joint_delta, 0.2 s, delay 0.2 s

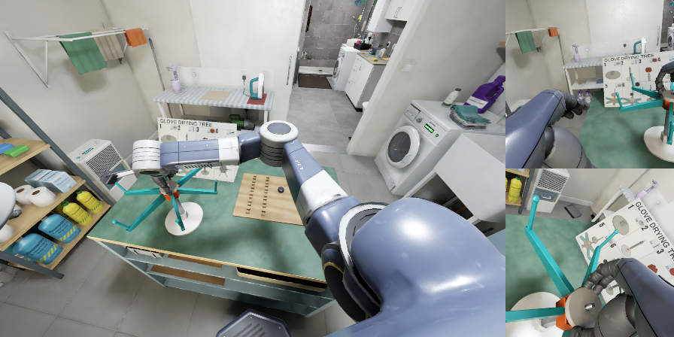R joints 8 90 -90 74 55 -77 71, 593 25 1080, 0 -2 -100, 100 -1 0, 50, tips 16 14 124, 24 80 125, 6 80 125, -10 43 55, -22 42 51. L joints 5 106 108 83 -56 -112 -87, 515 351 1168, 15 -58 -80, -92 21 -32, 96, tips 15 12 123, 21 -106 124, 4 -106 125, -13 -107 122, -28 -104 102. Torso joints 669. Base. Camera 106 -40 1535, 63 -36 -69, -50 -87 0

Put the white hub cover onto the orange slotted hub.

R500500500500500500500510t500494500i500506500m501506500r500500500l500500500 B500500500
